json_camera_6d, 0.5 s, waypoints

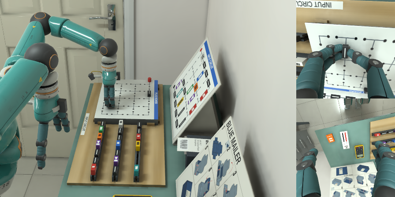R -239 113 1014, -2 85 52, 16 -51 84, 126, tips 0 -75 146, 12 74 147, -12 74 147. L -152 16 1651, 0 90 45, 2 -45 90, 7, tips 0 11 143, 12 -13 146, -12 -13 146. Base. Camera 931, 2 -85 -52
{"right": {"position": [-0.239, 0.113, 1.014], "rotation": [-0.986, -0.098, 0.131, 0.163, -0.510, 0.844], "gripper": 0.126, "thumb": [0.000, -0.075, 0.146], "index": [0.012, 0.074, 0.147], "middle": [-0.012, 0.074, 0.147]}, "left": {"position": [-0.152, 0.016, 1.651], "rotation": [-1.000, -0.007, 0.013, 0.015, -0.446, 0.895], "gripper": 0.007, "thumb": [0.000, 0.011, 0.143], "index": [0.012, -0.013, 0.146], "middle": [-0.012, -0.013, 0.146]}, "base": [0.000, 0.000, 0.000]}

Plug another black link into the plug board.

{"right": {"position": [-0.239, 0.113, 1.014], "rotation": [-0.987, -0.098, 0.131, 0.163, -0.510, 0.844], "gripper": 0.126, "thumb": [0.000, -0.075, 0.146], "index": [0.012, 0.074, 0.147], "middle": [-0.012, 0.074, 0.147]}, "left": {"position": [-0.152, 0.004, 1.644], "rotation": [-1.000, -0.006, 0.014, 0.015, -0.446, 0.895], "gripper": 0.015, "thumb": [0.000, 0.016, 0.144], "index": [0.012, -0.017, 0.146], "middle": [-0.012, -0.017, 0.146]}, "base": [0.000, 0.000, 0.000]}
